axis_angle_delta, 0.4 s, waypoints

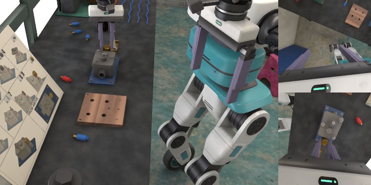R 409 -275 83, 0 0 -100, 95 -33 0, 29. L 370 310 305, 0 0 -100, 0 -100 0, 128. Base. Camera 802 740 727, -37 -68 -63, -90 44 6

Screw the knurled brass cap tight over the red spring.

right position: 0.1 0.0 0.0; rotation: -0.01 0.00 -1.00 2.0; gripper: 4.4
left position: 0.0 0.0 0.0
base: 0.0 0.0 0.0
